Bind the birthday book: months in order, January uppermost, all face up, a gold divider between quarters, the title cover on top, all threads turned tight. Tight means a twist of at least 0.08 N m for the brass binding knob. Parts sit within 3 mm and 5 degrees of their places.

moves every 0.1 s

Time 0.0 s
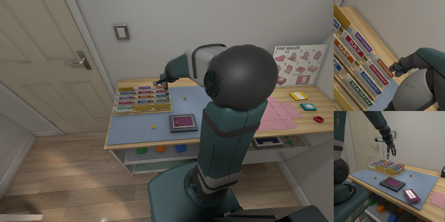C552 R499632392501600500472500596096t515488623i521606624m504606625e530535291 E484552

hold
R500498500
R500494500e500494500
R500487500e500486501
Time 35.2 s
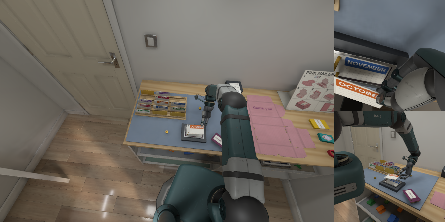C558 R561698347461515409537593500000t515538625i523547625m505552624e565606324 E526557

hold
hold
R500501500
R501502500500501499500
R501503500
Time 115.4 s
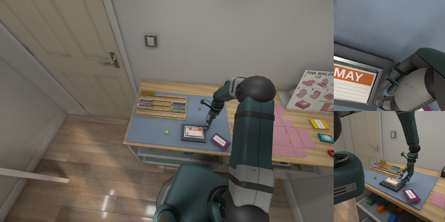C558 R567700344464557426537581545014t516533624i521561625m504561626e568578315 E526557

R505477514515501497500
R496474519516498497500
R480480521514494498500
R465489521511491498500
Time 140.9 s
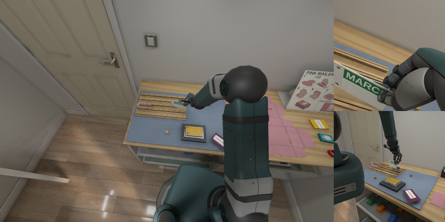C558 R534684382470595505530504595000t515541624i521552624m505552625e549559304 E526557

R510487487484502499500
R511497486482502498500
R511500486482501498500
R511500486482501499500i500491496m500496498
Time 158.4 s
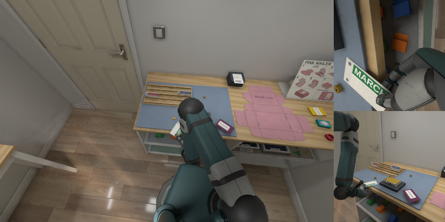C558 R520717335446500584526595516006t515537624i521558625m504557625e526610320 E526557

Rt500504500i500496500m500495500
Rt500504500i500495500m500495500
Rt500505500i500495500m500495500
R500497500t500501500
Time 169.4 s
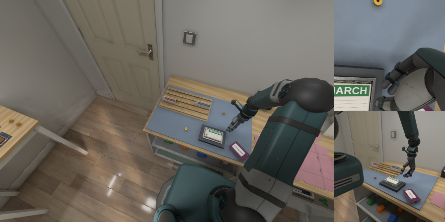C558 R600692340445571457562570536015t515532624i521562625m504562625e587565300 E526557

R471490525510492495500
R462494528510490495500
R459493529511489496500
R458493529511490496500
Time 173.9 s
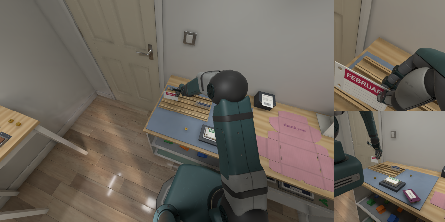C558 R520682398466594504529507595000t516541624i522552625m504551625e543567309 E526557

R530497475483503497500
R532500474482503497500
R533500474482504497500
R533500474482504498500
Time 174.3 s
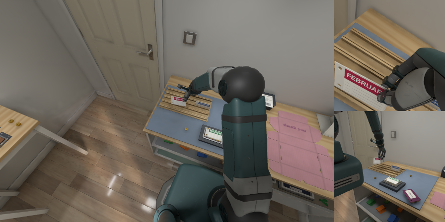C558 R534681386469593482535529589000t516541624i522552625m504551625e549562306 E526557

R533501474482504498500
R533501474482504499500
R534501474482505500500
R534501474482505500500
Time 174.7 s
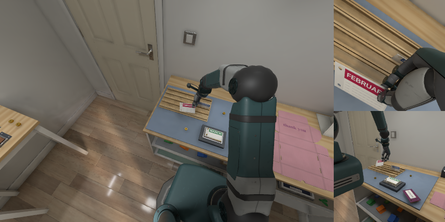C558 R548681374469586460542550576000t516541624i522552625m504551625e555562306 E526557

R533501474482505501500
R533502474483506501500
R532502475483506502500
R532502474483506503500
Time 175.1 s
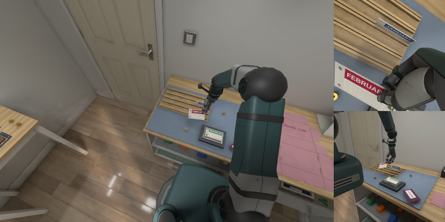C558 R563681362463573442546568556000t516541624i522552625m504551625e563564308 E526557

R531502475483506503500
R530502474484507504500
R530502475484507504500
R530502475484508505500
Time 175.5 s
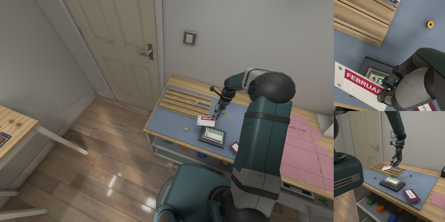C558 R577681350453555431547582533000t516541624i522552625m504551625e573570309 E526557

R529503475485508505500
R527504476485508506500
R523510480486506506500
R516520486487505506500
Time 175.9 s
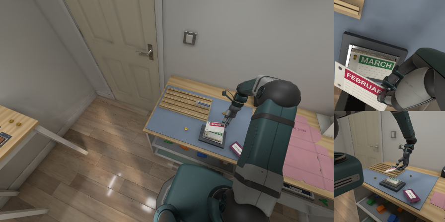C558 R589683340441534427542590508000t516541624i522552625m504551625e585579311 E526557

R509526492489503505500
R503525497493501503500
R499518500496500502500
hold
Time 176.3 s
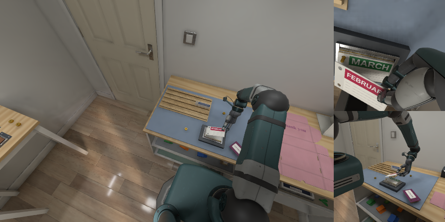C558 R591692337437522425537593496000t516541624i522552625m504551625e589593315 E526557

R499501500
hold
hold
R499502501503500499500
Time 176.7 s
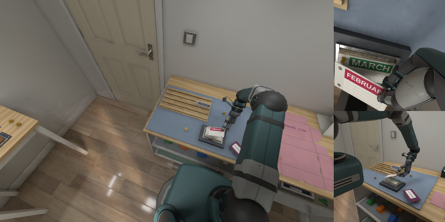C558 R591693337437521425537593496000t516541624i522552625m504551625e589594315 E526557

R498503502505500498500
R498502501503500498500
R500503500i498488494
R500505500
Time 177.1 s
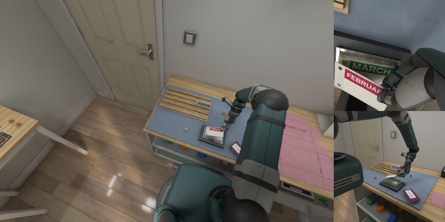C558 R590694338438526426539592499000t516541624i522552625m504551625e588592315 E526557

R500505500
R501504500
R502503500
R501503500
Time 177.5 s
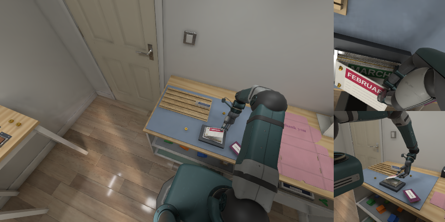C558 R591696338438526426539592499000t515541624i520552625m504551625e589593315 E526557

R500503499
R499503499
R499503500
hold
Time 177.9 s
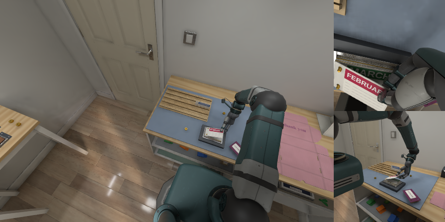C558 R591697338438526426539592499000t515541624i520552625m503551625e588594315 E526557

hold
hold
R499499500504500498500t501509497i500494498m501496498
R499498500508500496500t501500500i500499500m500499500
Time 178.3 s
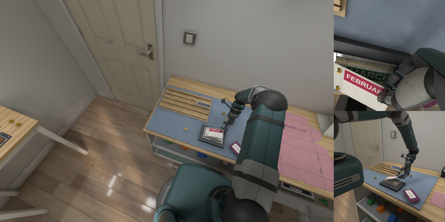C558 R590698338438530427541591503000t515540624i521553625m504551626e588593315 E526557

R499497498512500495500t500498500i500502500m500502500
R499499497514500494500t500496500i500504500m500504500
R500503496514501494500t500493500i500507500m500510500
R501507495512501494500t500492500i500508500m500509500
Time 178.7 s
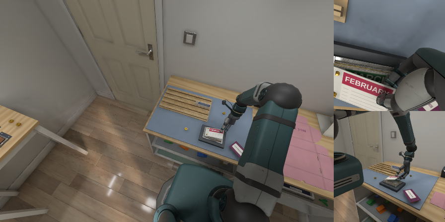C558 R591699337441549435548585520008t515535624i521558625m504558626e587581311 E526557

R506508495509502496500t500496500i500505500m500506500
R510506495505503497500
R514502494504504498500
R516498494504505498500i500499500
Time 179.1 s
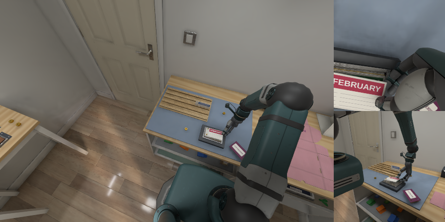C558 R596701334440557443553581525014t515532624i521561625m504561626e589577307 E526557

R515491498507504496500
R513484504511503494500t500499500i500501500
R508477512513501493500
R502474519513498493500
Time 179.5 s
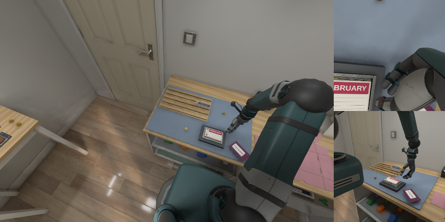C558 R601694338445570455561571536015t515532624i521562625m504561626e589568302 E526557

R496479524511494495500
R493486526507491497500
R491489528505490498500
R491489528505491498500
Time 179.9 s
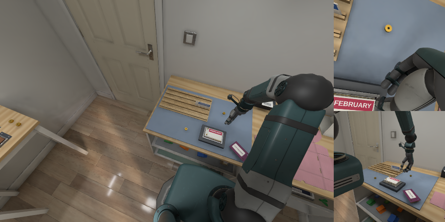C558 R598687350454578457558563551016t515531624i521562625m504561626e583563300 E526557

R493491523504492498500
R495493516503494499500
R497497508
R499499503
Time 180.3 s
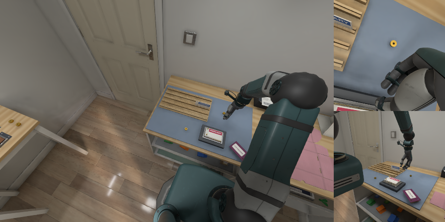C558 R596685356458580457555560558016t515531624i521562625m504561626e581563302 E526557

hold
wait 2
B500500499
R499500500 B500500498
R499500500500499500500 B500500496
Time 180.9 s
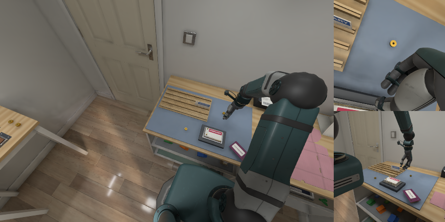C558 R596685356458580457555560558016t515531624i521562625m504561626e580563302 E526557

R498500500 B500500495
R497500501 B500500494
R495500502500499500500 B501500493
R494500502 B501500491
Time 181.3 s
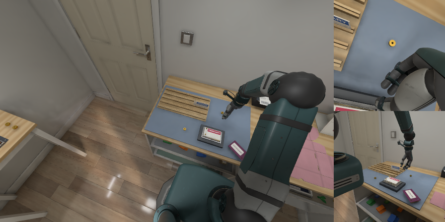C558 R594685357459580456554560559016t515531624i521562625m504561626e580563302 E526557

R494500502500499500500 B501500489
R493500501500498500500 B500500488
R491500502500498500500 B501500488
R489500503500498500500 B501500487
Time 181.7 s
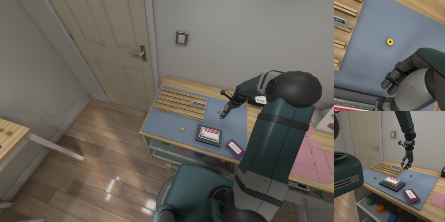C558 R590685358460580455553560560016t515531624i521562625m504561626e578563303 E526557

R488500504500497500500 B501500485
R488500503500497500500 B501500484
R486499502500498500500 B501500484
R484500503500497500500 B501500483
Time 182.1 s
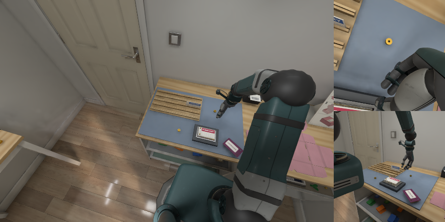C558 R584685359462580453550560562016t515531624i521562625m504561626e574563304 E526557

R484500504500497500500 B501500482
R484500504500497500500 B501500481
R483500503500496500500 B501500479
R482499503500496500500 B502500479
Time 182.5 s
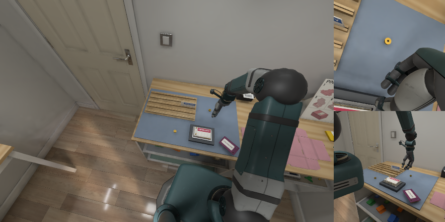C558 R577685360465580451547560565016t515531624i521562625m504561626e570563305 E526557

R481499503500496500500 B502500479
R479500503500496500500 B502500478
R479500502500496500500 B501500477
R479500502500496500500 B501500476
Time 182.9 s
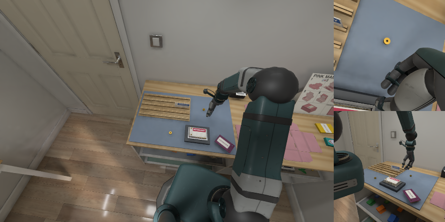C558 R568685361468580449543560568016t515531624i521562625m504561626e566562305 E526557

R478500502500496500500 B502500476
R477500502500495500500 B502500476
R476500501500495500500 B502500476
R476500500500495500500 B501500476
